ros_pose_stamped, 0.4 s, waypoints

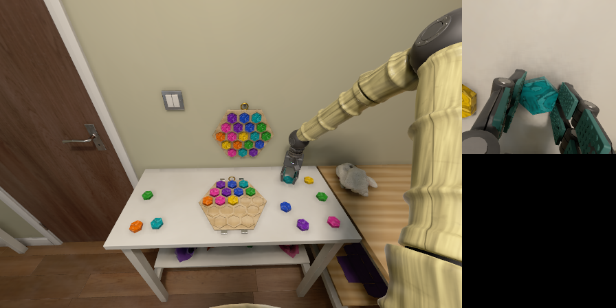R 709 -458 27, 0 0 -100, 59 81 0, 43. Base. Head -13 36. Camera 136 -21 660, 78 -18 -59, -22 -97 0
pose: {position: {x: 0.7090, y: -0.4580, z: 0.0268}, orientation: {x: 0.311, y: 0.950, z: 0.000, w: 0.001}}
gripper: {position: 0.0433}
base: {forward: 0.0000, left: 0.0000, turn_left: 0.000}
head: {pan: -0.227, tilt: 0.634}

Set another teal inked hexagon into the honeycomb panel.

pose: {position: {x: 0.7074, y: -0.4533, z: 0.0493}, orientation: {x: 0.299, y: 0.954, z: -0.002, w: 0.001}}
gripper: {position: 0.0355}
